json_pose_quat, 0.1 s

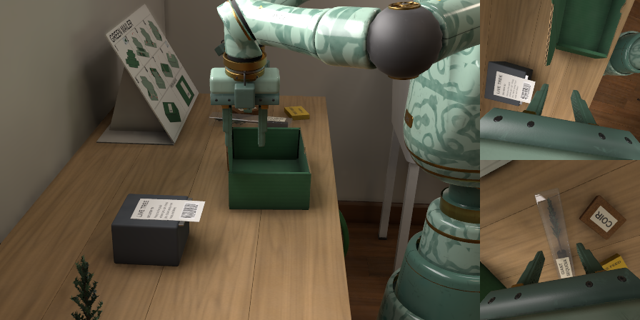R 466 -361 862, 0 0 -100, -21 -98 0, 63. L 482 219 986, -1 -15 -99, -100 0 1, 45. Base. Camera 483 1293 1391, 1 -92 -38, -100 -1 0
{"right": {"position": [0.466, -0.361, 0.862], "rotation": [0.002, -0.994, 0.106, 0.002], "gripper": 0.063}, "left": {"position": [0.482, 0.219, 0.986], "rotation": [0.055, 0.704, -0.706, 0.048], "gripper": 0.045}, "base": [0.000, 0.000, 0.000]}

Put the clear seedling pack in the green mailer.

{"right": {"position": [0.465, -0.360, 0.829], "rotation": [0.001, -0.994, 0.105, 0.002]}, "left": {"position": [0.482, 0.218, 0.986]}}
